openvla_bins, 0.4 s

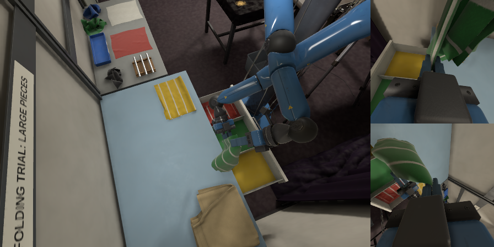R 189 73 663, -65 25 72, -74 1 -67, 6. L 224 107 875, 31 95 -1, -95 31 -10, 12. Base. Camera 1826, -4 -41 -91

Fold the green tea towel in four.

128 128 128 128 128 128 0 128 128 128 128 128 128 32 128 128 128
